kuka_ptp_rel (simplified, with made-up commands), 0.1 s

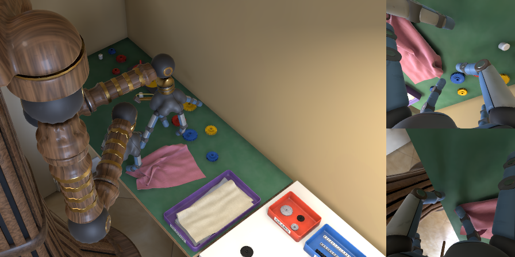R joints -81 -9 22 100 11 -89 110, 284 106 802, -9 10 -99, 63 -77 -13, 42, tips 0 -32 179, 146 0 158, 2 30 178, -146 0 157. L joints 59 -13 -55 105 -3 -95 -74, 502 156 852, 6 -13 -99, -36 92 -14, 44, tips 0 32 179, 146 0 158, 0 -32 179, -146 0 157. Torso joints 583. Base. Camera 21 -1018 2297, 29 59 -75, 91 -41 3

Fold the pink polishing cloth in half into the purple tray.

R: PTP_REL {A1 -0.07, A2 -0.43, A3 -0.38, A4 0.33, A5 0.08, A6 0.16, A7 0.45}
R: GRIP(43.8)
L: GRIP(44.0)
